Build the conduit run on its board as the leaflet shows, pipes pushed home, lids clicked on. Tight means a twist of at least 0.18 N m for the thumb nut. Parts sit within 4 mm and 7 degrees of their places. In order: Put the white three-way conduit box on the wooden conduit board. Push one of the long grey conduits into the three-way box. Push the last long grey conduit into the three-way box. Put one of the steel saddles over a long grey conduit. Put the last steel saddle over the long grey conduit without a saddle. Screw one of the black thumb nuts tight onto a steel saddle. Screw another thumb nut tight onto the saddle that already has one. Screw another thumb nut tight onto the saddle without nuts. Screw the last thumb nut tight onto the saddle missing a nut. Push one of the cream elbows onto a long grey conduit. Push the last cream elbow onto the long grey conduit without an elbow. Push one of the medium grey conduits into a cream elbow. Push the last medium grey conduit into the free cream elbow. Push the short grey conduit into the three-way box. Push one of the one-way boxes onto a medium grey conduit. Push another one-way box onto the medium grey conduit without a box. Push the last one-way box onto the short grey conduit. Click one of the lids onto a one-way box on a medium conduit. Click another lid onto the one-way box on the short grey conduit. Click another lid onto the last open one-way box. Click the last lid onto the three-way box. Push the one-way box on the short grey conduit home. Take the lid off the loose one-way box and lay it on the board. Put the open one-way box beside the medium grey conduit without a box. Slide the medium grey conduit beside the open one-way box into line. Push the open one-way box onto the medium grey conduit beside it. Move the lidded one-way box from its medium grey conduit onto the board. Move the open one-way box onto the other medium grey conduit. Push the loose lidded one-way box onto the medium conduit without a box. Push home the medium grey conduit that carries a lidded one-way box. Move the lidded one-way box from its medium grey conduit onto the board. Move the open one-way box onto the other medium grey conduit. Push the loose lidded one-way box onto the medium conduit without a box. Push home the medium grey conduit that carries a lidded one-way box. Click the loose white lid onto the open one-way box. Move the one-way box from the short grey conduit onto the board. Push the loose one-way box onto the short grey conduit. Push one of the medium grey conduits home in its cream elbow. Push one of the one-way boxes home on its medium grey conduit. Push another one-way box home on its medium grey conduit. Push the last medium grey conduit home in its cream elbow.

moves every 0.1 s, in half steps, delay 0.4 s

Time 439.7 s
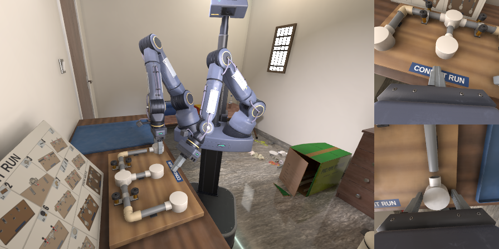C521 R467615443500600500459500591073e455489481 L490615400443572460443500582000e538502454

hold
R503500499500500500460
R503500499500500500490
R502500501500500500490
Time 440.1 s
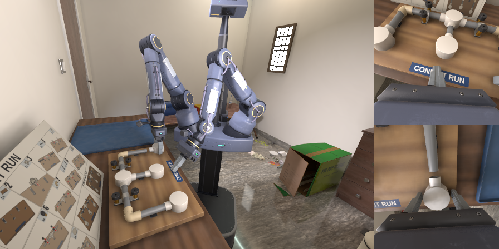C521 R467615443500600500460500591060e455489481 L490615400443572460443500582000e538502454

R500500500500500500490
hold
hold
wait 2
R497498496
